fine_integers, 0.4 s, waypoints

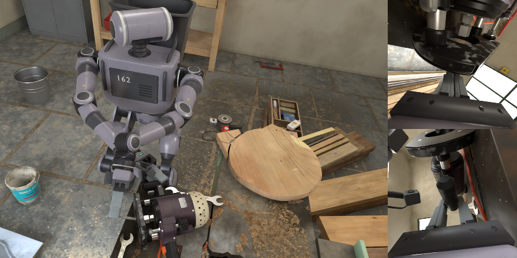R 617 254 60, 55 84 1, 1 0 -100, 29. L 776 154 81, 81 7 -59, 55 29 79, 6. Camera 1212 387 830, -75 -7 -65, -17 98 10
61733,25424,5992,-15178,4469,-4609,2873,77576,15434,8069,13472,18795,7633,573

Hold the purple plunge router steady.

61752,25424,5862,-15252,4524,-4541,0,77794,16740,7370,13333,19040,8344,0
